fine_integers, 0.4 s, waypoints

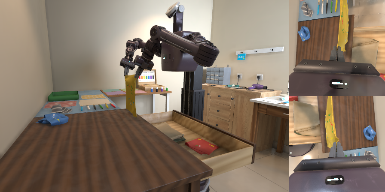R 427 -111 400, 30 46 -84, 94 0 34, 2. L 424 128 400, 31 -45 -84, -94 -1 -34, 2. Base. Camera 760 1077 451, -37 -91 -17, -93 38 0
42726,-11094,39990,-19777,-21581,-8626,218,42441,12802,39952,19945,-21546,8594,189,0,0,0

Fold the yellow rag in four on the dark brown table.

42726,-11106,39993,-19776,-21582,-8628,553,42436,12816,39956,19932,-21562,8588,1,-3,4,-1
